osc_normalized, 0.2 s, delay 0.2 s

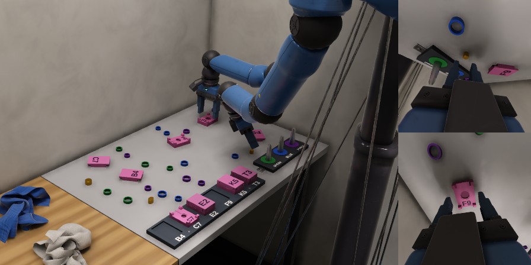R 508 -425 42, 0 0 -100, -95 32 0, 63. L 279 -246 47, -43 -20 -88, 42 -91 0, 28. Base. Camera -34 1447 966, 26 -85 -46, -95 -32 5

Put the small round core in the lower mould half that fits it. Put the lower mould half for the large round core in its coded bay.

[-0.001, -0.001, -0.040, 0.000, 0.000, 0.000, -0.34, 0.000, -0.002, -0.039, 0.000, 0.000, 0.000, 0.40, 0.000, 0.000, 0.000]
